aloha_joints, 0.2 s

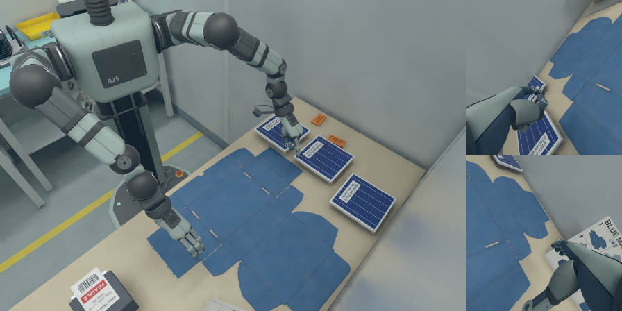R joints 117 5 27 82 16 -5 -25, 613 -81 935, -7 -3 -100, 94 34 -8, 81, tips 13 -31 89, 18 110 90, 3 111 90, -11 111 87. L joints 115 -2 -49 104 -48 24 -3, 519 386 929, 4 -1 -100, -99 -10 -4, 0, tips 28 -66 79, 24 -93 102, 4 -34 54, -9 -32 49. Torso joints 773. Base. Camera 991 -182 1710, -53 37 -76, 56 83 2
[2.010, -0.042, -0.847, 1.820, -0.843, 0.420, -0.051, 0.00, 0.028, -0.066, 0.079, 0.024, -0.093, 0.102, 0.004, -0.034, 0.054, -0.009, -0.032, 0.049, 2.049, 0.080, 0.463, 1.427, 0.279, -0.089, -0.430, 1.00, 0.013, -0.031, 0.089, 0.018, 0.110, 0.090, 0.003, 0.111, 0.090, -0.011, 0.111, 0.087, 0.773, 0.000, 0.000, 0.000]

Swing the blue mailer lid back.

[1.894, -0.040, -0.763, 1.664, -0.694, 0.439, 0.097, 0.00, 0.028, -0.066, 0.079, 0.024, -0.093, 0.102, 0.004, -0.034, 0.054, -0.009, -0.032, 0.049, 1.923, 0.095, 0.417, 1.328, 0.189, -0.090, -0.514, 1.00, 0.012, -0.031, 0.089, 0.018, 0.110, 0.090, 0.003, 0.111, 0.090, -0.011, 0.112, 0.088, 0.773, 0.000, 0.000, 0.000]
